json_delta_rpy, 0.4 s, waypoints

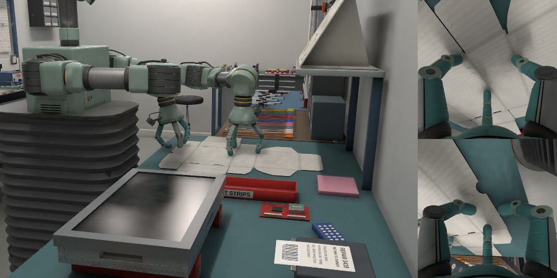R 377 51 14, 25 0 -97, -47 87 -12, 43, tips 0 -30 133, 25 15 133, -25 15 133. L 597 59 17, -1 0 -100, 100 1 -1, 97, tips 0 56 147, 50 -28 147, -49 -29 147. Base. Camera 755 -1368 404, -18 95 -24, 98 19 1

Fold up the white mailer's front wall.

{"right": {"position": {"x": 13.5, "y": 0.2, "z": -10.3}, "rotation": {"roll": 0.0, "pitch": 0.2, "yaw": -0.1}, "thumb": {"thumb_x": 0.0, "thumb_y": -0.4, "thumb_z": 0.4}, "index": {"index_x": 0.2, "index_y": 0.2, "index_z": 0.1}, "middle": {"middle_x": -0.2, "middle_y": 0.2, "middle_z": 0.1}}, "left": {"position": {"x": -2.5, "y": -0.2, "z": -23.1}, "rotation": {"roll": 0.0, "pitch": 0.4, "yaw": -0.2}, "grip": 0.71, "thumb": {"thumb_x": 0.0, "thumb_y": 3.0, "thumb_z": 0.0}, "index": {"index_x": -1.7, "index_y": -1.0, "index_z": 1.8}, "middle": {"middle_x": -1.2, "middle_y": -0.4, "middle_z": 0.5}}}
